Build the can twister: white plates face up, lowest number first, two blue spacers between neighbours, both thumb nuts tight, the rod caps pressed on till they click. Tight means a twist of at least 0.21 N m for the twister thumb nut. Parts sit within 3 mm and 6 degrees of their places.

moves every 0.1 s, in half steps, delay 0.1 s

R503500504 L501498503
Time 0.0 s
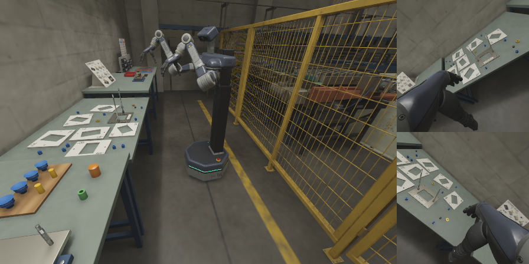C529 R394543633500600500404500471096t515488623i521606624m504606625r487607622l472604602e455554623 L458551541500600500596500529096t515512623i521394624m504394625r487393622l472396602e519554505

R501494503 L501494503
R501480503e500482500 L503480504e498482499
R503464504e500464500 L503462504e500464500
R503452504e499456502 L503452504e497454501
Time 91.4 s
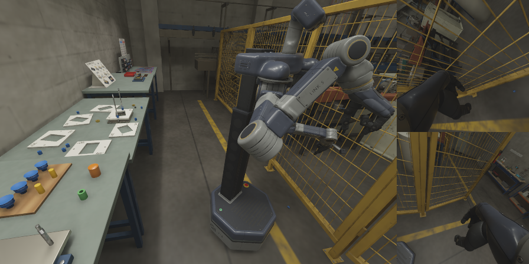C529 R627554358509598515585500448019t515523625i515571625m507544574r490540566l479539560e549560345 L721663478484594530411500455019t515477624i515429626m506457574r490460566l478461560e629613470

R499540502e500542500 L499542502e500540500
R499546502e499548502 L499546502e500542500
R498552504e498552504 L499550502e502542501
R500548504e499548502 L499548502e502542501
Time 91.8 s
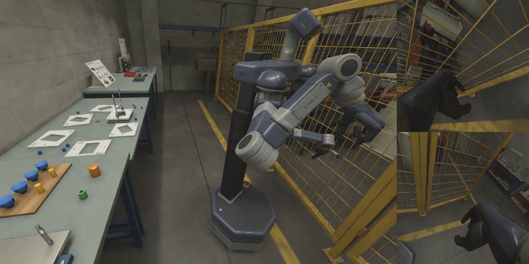C529 R627565358509598515585500448019t515523625i515571625m507544574r490540566l479539560e549569345 L721674477484594530411500455019t515477624i515429626m506457574r490460566l478461560e629621470

R501538503e501540498 L501542503e502542501
R499538502e501540498 L501540503e502542501
R499540502e500542500 L499540502e500542500
R499540502e500542500 L499540502e500542500
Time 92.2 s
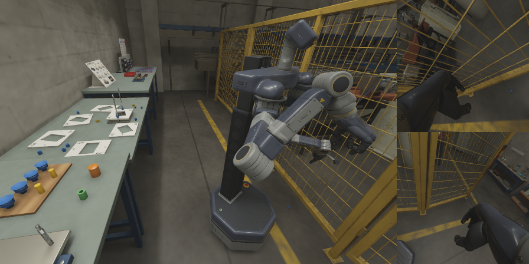C529 R627575358509598515585500448019t515523625i515571625m507544574r490540566l479539560e549579346 L721684478484594530411500455019t515477624i515429626m506457574r490460566l478461560e629631470

R500540504e500540500 L500542500e502542501
R500540504e500542500 L500542500e502542501
R499538502e503540499 L499540502e500542500
R499540502e503542499 L499540502e500542500
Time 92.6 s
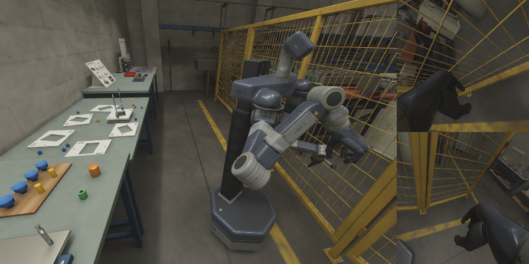C529 R627584358509598515585500448019t515523625i515571625m507544574r490540566l479539560e549589346 L721693477484594530411500455019t515477624i515429626m506457574r490460566l478461560e629640470

R501538503e500540500 L499540502e500542500
R501540503e500542500 L499542502e502542501
R498540504e500542500 L501542503e502542501
R498542504e500544500 L501542503e502542501
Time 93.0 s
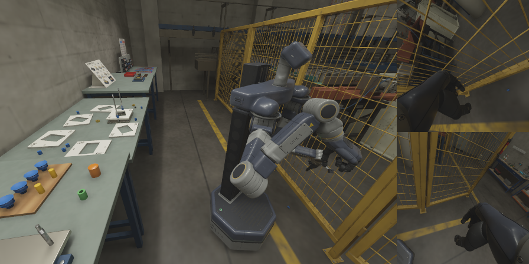C529 R627593358509598515585500448019t515523625i515571625m507544574r490540566l479539560e549598346 L721703478484594530411500455019t515477624i515429626m506457574r490460566l478461560e629649470

R499540502e500542500 L500540500e500542500
R501538503e500540500 L500540500e500542500
R501540503e500542500 L499542502e500540500
R499540502e500542500 L499542502e500540500
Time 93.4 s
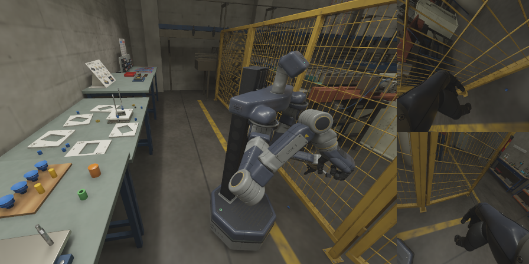C529 R627602358509598515585500448019t515523625i515571625m507544574r490540566l479539560e549607346 L721712477484594530411500455019t515477624i515429626m506457574r490460566l478461560e629658470

R499538502e500540500 L499540502e500540500
R499536502e500538500 L499538502e500540500
R501536503e501538498 L499536502e502540501
R500540504e500542500 L500540500e502540501
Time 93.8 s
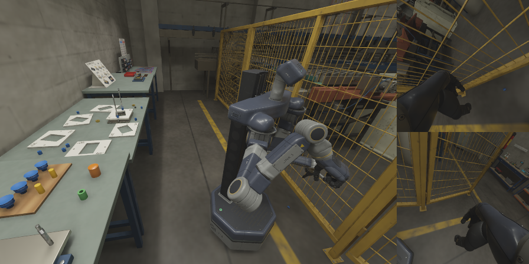C529 R627610358509598515585500448019t515523625i515571625m507544574r490540566l479539560e549616346 L721720478484594530411500455019t515477624i515429626m506457574r490460566l478461560e629667470

R498540504e500540500 L502540501e502540501
R499536502e500538500 L501538503e500540500
R499536502e501538498 L499538502e500540500
R501540503e500542500 L499540502e500540500
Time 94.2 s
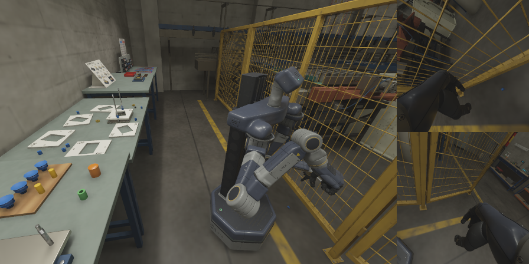C529 R627620358509598515585500448019t515523625i515571625m507544574r490540566l479539560e549625346 L721729478484594530411500455019t515477624i515429626m506457574r490460566l478461560e629676470

R501540503e500542500 L500542500e500540500
R499538502e500540500 L500540500e500540500
R499538502e500540500 L499538502e500540500
R499538502e500540500 L499540502e500540500
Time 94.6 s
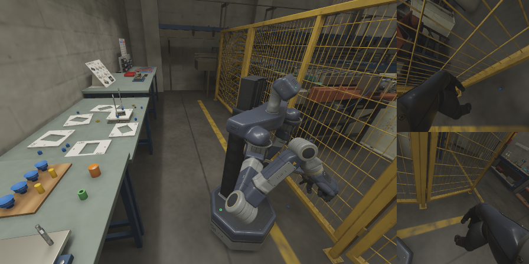C529 R627629358509598515585500448019t515523625i515571625m507544574r490540566l479539560e549634346 L721738478484594530411500455019t515477624i515429626m506457574r490460566l478461560e629685470

R501540503e500540500 L500540500e502540501
R501538503e500540500 L500538500e502540501
R499538502e500540500 L501538503e500540500
R499536502e501538498 L501538503e500540500
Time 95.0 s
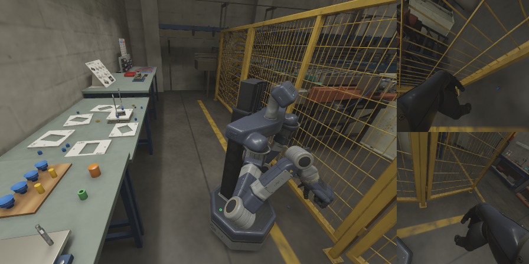C529 R627638358509598515585500448019t515523625i515571625m507544574r490540566l479539560e549643346 L721747477484594530411500455019t515477624i515429626m506457574r490460566l478461560e629694470

R499538502e501538498 L499540502e500540500
R499536502e501538498 L500538500e500540500
R499532502e501534498 L500532500e500540500
R501524503e502526496 L499526502e500538500
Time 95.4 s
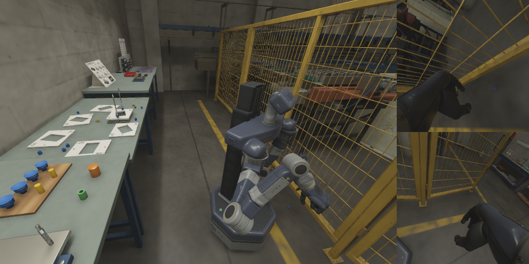C529 R627645358509598515585500448019t515523625i515571625m507544574r490540566l479539560e549651346 L721755478484594530411500455019t515477624i515429626m506457574r490460566l478461560e629703470

R501518503e502520496 L499520502e500528500
R499512502 L500514500e500514500
R499506502 Le502506501
hold
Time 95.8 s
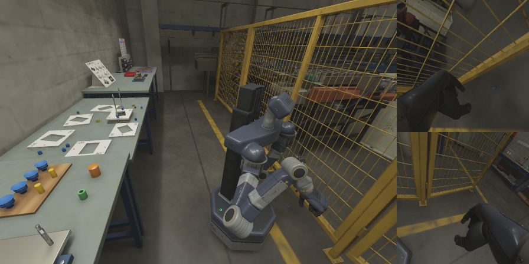C529 R627650358509598515585500448019t515523625i515571625m507544574r490540566l479539560e549656345 L721759477484594530411500455019t515477624i515429626m506457574r490460566l478461560e629709470

hold
hold
R501504503 L499504502
R501512503e500514500 L499514502e500512500
R499522502e500524500 L499524502e500526500
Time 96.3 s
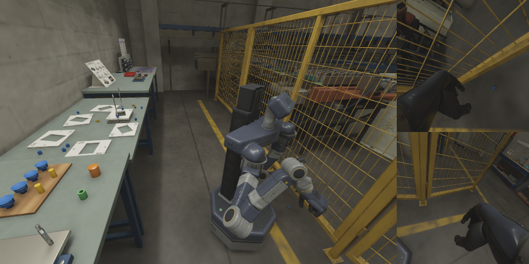C529 R627651358509598515585500448019t515523625i515571625m507544574r490540566l479539560e549656345 L721760478484594530411500455019t515477624i515429626m506457574r490460566l478461560e629709470

R499534502e500534500 L500534500e500536500
R499542502e499544502 L500542500e500540500
R499550502e498552504 L500552500e502542501
R499550502e499550502 L499550502e502542501
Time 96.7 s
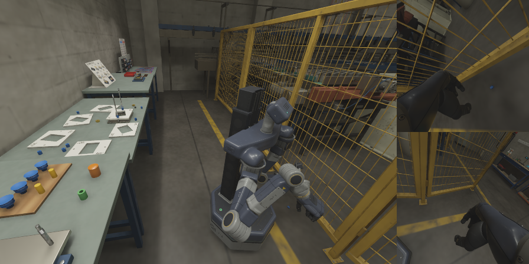C529 R627659358509598515585500448019t515523625i515571625m507544574r490540566l479539560e549664345 L721768478484594530411500455019t515477624i515429626m506457574r490460566l478461560e629716470

R499542502e500544500 L499544502e500542500
R499538502e501540498 L500540500e500542500
R501538503e501540498 L500540500e500542500
R501540503e500542500 L502542501e502542501
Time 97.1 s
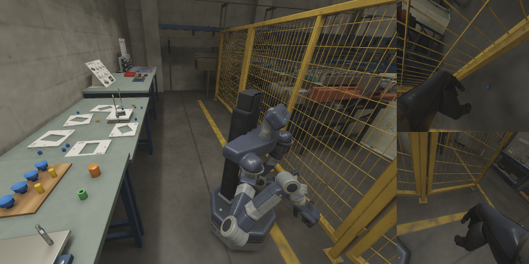C529 R627669358509598515585500448019t515523625i515571625m507544574r490540566l479539560e549674346 L721779478484594530411500455019t515477624i515429626m506457574r490460566l478461560e629725470

R499542502e500542500 L500542500e502540501
R499542502e500542500 L500542500e500540500
R499540502e500542500 L499542502e500540500
R499538502e500540500 L499540502e500540500
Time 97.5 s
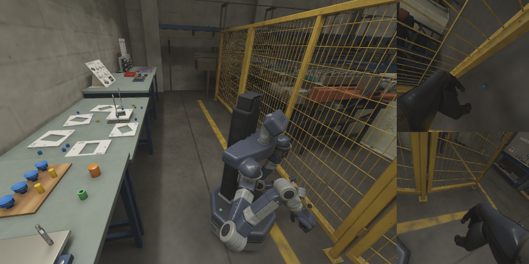C529 R627679358509598515585500448019t515523625i515571625m507544574r490540566l479539560e549683346 L721788478484594530411500455019t515477624i515429626m506457574r490460566l478461560e629734470

R499538502e500540500 L500538500e500540500
R502538501e500540500 L500540500e500540500
R502538501e501540498 L500540500e500540500
R499538502e501538498 L500538500e500540500
